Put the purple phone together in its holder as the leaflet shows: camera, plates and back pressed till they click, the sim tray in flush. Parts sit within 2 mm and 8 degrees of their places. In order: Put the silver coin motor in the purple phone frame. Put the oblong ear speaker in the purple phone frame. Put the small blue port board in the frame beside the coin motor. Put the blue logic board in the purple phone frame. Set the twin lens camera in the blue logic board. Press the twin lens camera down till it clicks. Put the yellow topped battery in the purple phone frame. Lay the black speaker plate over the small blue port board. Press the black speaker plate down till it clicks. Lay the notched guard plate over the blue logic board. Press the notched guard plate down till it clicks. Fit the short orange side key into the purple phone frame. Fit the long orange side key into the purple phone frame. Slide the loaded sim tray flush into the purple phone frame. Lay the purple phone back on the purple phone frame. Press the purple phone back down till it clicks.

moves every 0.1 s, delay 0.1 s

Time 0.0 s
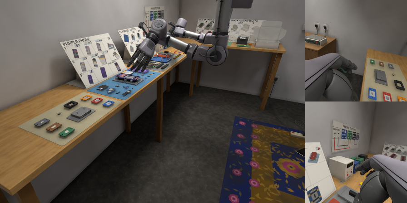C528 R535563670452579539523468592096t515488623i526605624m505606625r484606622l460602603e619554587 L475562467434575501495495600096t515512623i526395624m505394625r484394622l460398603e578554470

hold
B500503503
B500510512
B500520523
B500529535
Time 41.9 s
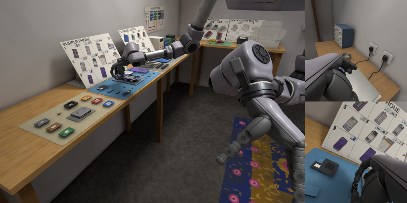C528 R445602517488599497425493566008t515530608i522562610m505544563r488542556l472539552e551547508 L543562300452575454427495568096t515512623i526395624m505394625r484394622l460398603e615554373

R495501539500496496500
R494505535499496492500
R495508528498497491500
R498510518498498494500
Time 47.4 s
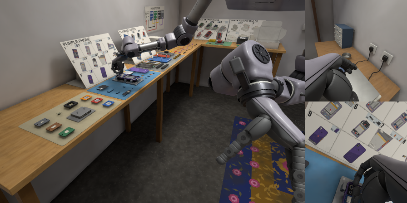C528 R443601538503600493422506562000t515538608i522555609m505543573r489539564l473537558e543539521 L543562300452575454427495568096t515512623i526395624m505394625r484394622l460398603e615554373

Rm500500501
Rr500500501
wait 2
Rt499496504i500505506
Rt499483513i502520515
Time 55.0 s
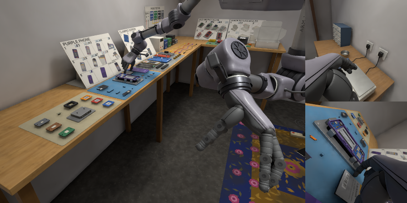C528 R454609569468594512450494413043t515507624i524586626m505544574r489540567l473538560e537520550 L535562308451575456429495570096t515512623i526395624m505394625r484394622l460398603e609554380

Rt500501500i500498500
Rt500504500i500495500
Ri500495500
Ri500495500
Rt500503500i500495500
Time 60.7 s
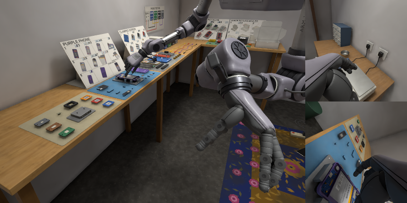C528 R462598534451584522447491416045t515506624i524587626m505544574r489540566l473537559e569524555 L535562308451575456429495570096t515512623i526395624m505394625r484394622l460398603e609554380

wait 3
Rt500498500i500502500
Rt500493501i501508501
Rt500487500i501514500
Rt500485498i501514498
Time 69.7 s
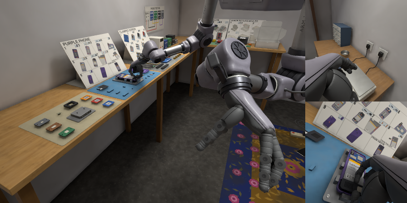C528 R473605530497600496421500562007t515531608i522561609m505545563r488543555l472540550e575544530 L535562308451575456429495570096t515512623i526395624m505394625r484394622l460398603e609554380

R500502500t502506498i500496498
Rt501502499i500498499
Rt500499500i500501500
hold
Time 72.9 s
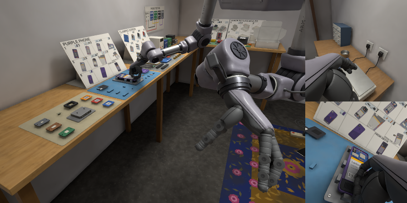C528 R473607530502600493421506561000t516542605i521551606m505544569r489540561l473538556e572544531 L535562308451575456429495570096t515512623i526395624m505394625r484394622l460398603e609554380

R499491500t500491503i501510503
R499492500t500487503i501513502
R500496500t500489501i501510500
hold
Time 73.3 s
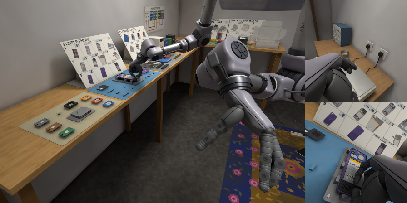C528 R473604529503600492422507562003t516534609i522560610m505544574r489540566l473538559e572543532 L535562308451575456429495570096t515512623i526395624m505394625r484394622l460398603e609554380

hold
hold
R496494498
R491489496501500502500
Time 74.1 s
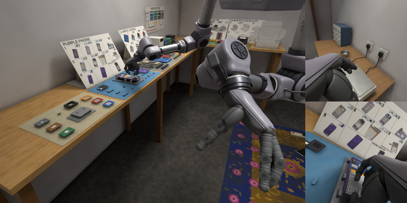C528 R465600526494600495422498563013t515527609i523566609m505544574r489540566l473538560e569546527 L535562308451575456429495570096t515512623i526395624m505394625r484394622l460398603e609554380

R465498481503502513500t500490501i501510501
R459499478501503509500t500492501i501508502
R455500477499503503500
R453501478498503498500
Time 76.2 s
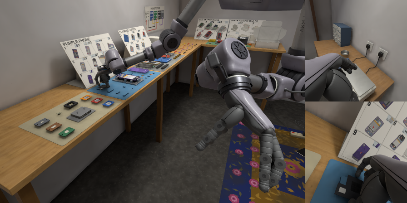C528 R424612506496600496429500571031t515515610i524578611m505544574r489540566l473538560e522540491 L535562308451575456429495570096t515512623i526395624m505394625r484394622l460398603e609554380

hold
Rt500501499i500499499
Rt500505499i500495498
hold
R500501500
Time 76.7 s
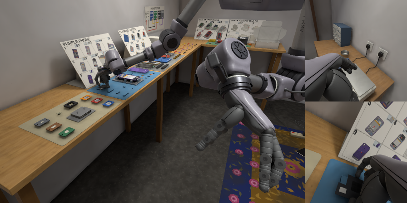C528 R424612506496600496429500571027t515517609i524575610m505544574r489540566l473538560e522540491 L535562308451575456429495570096t515512623i526395624m505394625r484394622l460398603e609554380

Ri500499500
R500500500t500504499i500497499m500500499r500500499l500500499
Rt501505499i500496499m500500497r500500497l500500497
Ri500495499
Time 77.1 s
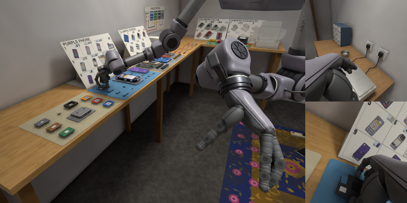C528 R424612506496600496429500571025t515519609i523575610m505544573r489540565l473538558e522540491 L535562308451575456429495570096t515512623i526395624m505394625r484394622l460398603e609554380

Rm500500497r500500497
Rm500500497r500500497l500501498
hold
hold
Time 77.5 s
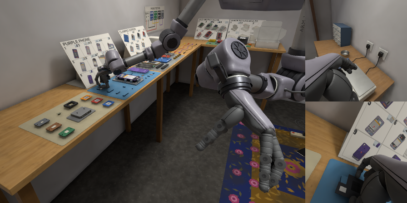C528 R424612506496600496429500571025t515519609i523575610m505544569r489540562l473538556e522540491 L535562308451575456429495570096t515512623i526395624m505394625r484394622l460398603e609554380

R500499500m500500498r500501498l500500499
R500496500
R501490501
R502484503500499502500
R506478509501498506500
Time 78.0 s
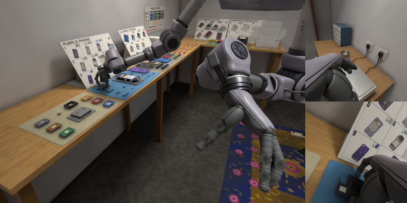C528 R424610506496600496429500571025t515519609i523575610m505544567r488541559l473538555e523541491 L535562308451575456429495570096t515512623i526395624m505394625r484394622l460398603e609554380

R512476515502497511500
R516482520502498514500
R518489524503498515500
R521494530504497511500
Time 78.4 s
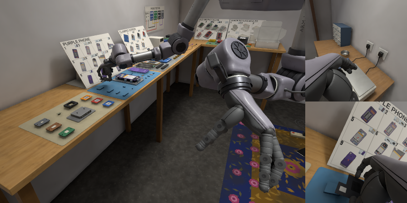C528 R428601512482598499428488568025t515519609i523575610m505544567r488541559l473538555e536547500 L535562308451575456429495570096t515512623i526395624m505394625r484394622l460398603e609554380

R524498537504496505500
R524500539502497500500
R522501538501497495500
R518503533499497489500
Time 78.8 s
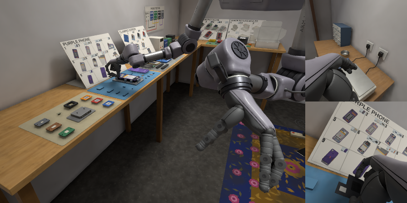C528 R438599526473596502426478564025t515519609i523575610m505544567r488541559l473538555e550548515 L535562308451575456429495570096t515512623i526395624m505394625r484394622l460398603e609554380

R515504529497497485500
R513506525496498486500
R513508523496498489500
R510511517498498493500
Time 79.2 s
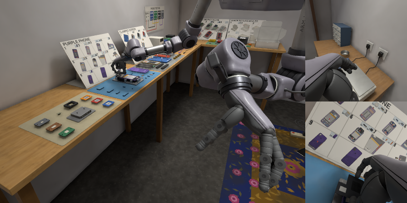C528 R445601539490600498421494561025t515519609i523575610m505544567r488541559l473538555e551544527 L535562308451575456429495570096t515512623i526395624m505394625r484394622l460398603e609554380

R505511509
R502507502
hold
hold
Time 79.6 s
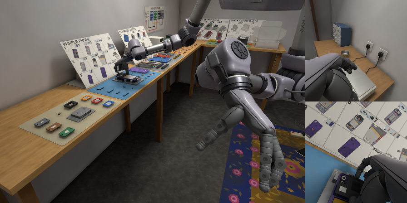C528 R448605543496600496420500560025t515519609i523575610m505544567r488541559l473538555e551542530 L535562308451575456429495570096t515512623i526395624m505394625r484394622l460398603e609554380

hold
R500501499500499500500
R500502499
R500503499
hold
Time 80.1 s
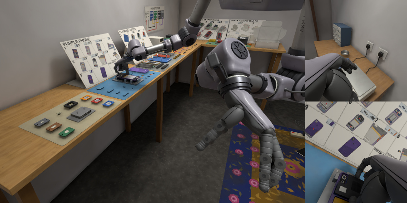C528 R449606543497600496419500559025t515519609i523575610m505544567r488541559l473538555e551542530 L535562308451575456429495570096t515512623i526395624m505394625r484394622l460398603e609554380

R500501500t500502499i500497499m500500502r500500502l500500501
Rt500499500i500501500m500500505r500499505l500499503
Rt500496500i500503500m500500506r500499506l500499505
Rm500500505
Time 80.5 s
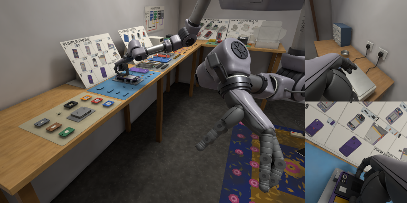C528 R448606543496600496419500559026t515519608i523575610m505544569r489541561l473538556e551542529 L535562308451575456429495570096t515512623i526395624m505394625r484394622l460398603e609554380

R501500500i500504501
Ri500502500r500500501
hold
hold
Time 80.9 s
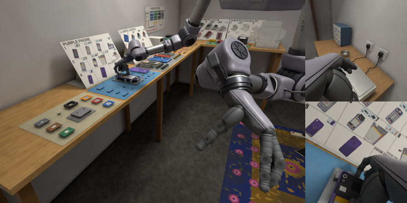C528 R449606543497600496419500559031t515515609i524579610m505544574r489540566l473538560e551542530 L535562308451575456429495570096t515512623i526395624m505394625r484394622l460398603e609554380

Ri500499500
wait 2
R500498500
R500496500t500502500i500498500
R500497500499500499500t500505500i499495500
R499498499t500509500i499492500
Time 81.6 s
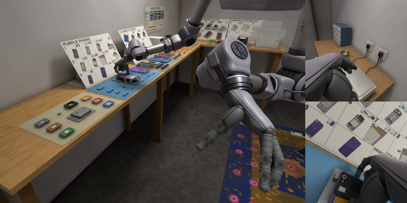C528 R449605543497600495419500559028t515517609i524576610m505544574r489540566l473538560e551542530 L535562308451575456429495570096t515512623i526395624m505394625r484394622l460398603e609554380

R499498499499501498500t500511500i499490500
Rt500511500i499489500
R500499500500501498500i499494500
R500500500500501498500t500502500i500499499
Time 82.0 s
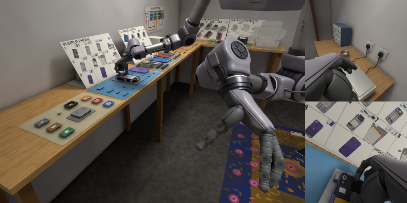C528 R449605543499600494420503560009t515529609i522564610m505544574r489540566l473538560e550542530 L535562308451575456429495570096t515512623i526395624m505394625r484394622l460398603e609554380

R499501499499501498500t501501498i500492496m500500499r500500499l500500499
Rt500494500i500498500m500499500r500499500l500501500
R500501500499501498500t500497500m500500501r500500501l500500501
R500502500t499502501m500500501r500500501l500500501
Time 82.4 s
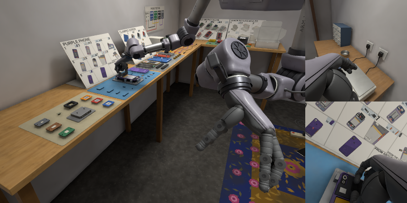C528 R449605542501600493421505561009t516527608i522560609m505543574r489540566l473538559e549542530 L535562308451575456429495570096t515512623i526395624m505394625r484394622l460398603e609554380

R500503500t501509497i500493497m500500499r500500499l500500499
R500505500t502518492i499484490m500500497r500500497l500500497
R501506499t500501500i500502500m500500499r500500499l500499500
R501506499m500500501r500500501l500500501
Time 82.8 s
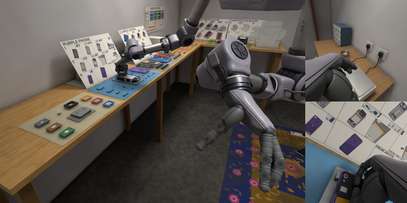C528 R449607543503600493421506562000t517539604i521551604m505543573r489540564l473538558e548542529 L535562308451575456429495570096t515512623i526395624m505394625r484394622l460398603e609554380

R502507499
R503510500t499495502i500507504
R504512499t499495503i500508505
R505513499t499495504i500509506
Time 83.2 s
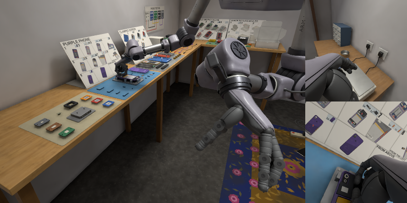C528 R448607542501600493421505561000t516534605i522556605m505543574r489540566l473538560e548542528 L535562308451575456429495570096t515512623i526395624m505394625r484394622l460398603e609554380

R505513499t499494505i501511507
Ri501512507
R504508499t499493505i501513508
R503502500t499493505i501514508
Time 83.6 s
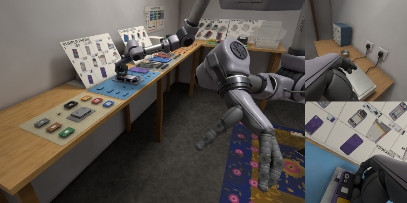C528 R448607542501600493421505561001t516534606i522557606m505543574r489540566l473538560e548542528 L535562308451575456429495570096t515512623i526395624m505394625r484394622l460398603e609554380

R502498500t499492505i501514508
R501494501i501513507
R500493501t500498502
R500495501t500503498i500505502
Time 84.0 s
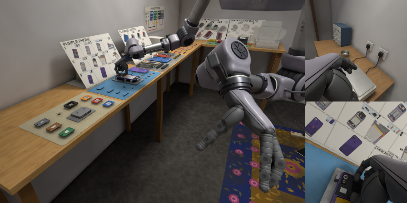C528 R449605542502600493421506561015t515526611i523569614m505543574r489540566l473538560e548542529 L535562308451575456429495570096t515512623i526395624m505394625r484394622l460398603e609554380

R500497500t501505497i500497498
Ri499491495
Ri499491496
Ri499494497
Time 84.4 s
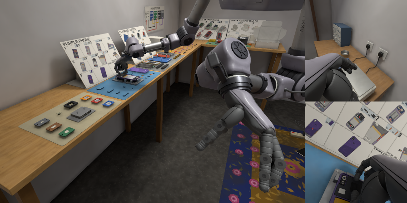C528 R449604542502600493421506561009t515531609i523566612m505543574r489540566l473538560e548541530 L535562308451575456429495570096t515512623i526395624m505394625r484394622l460398603e609554380

hold
R500499500
R501492499500498500500
R502485497500495500500
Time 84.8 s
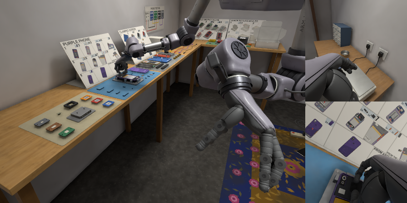C528 R449603542503600493421506561006t516531608i522562610m505543574r489540566l473538560e548541530 L535562308451575456429495570096t515512623i526395624m505394625r484394622l460398603e609554380

R508480490500490501500
R516480480500485501500t500498500
R523486473500482501500t500501499i500497499m500500498r500500498l500500499
R525494469500482502500t500498500i500500499m500500501r500501500l500499500
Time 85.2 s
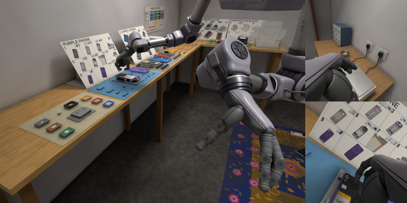C528 R453595536502600494412505547007t516530608i522562610m505543574r489540566l473538560e554539536 L535562308451575456429495570096t515512623i526395624m505394625r484394622l460398603e609554380

R526499468500482502500t500501500i500501500m500500501r500500501
R527500467500481501500t500500501m500500501r500500501
R527500467499481501500
R526500467499482501500l500501500
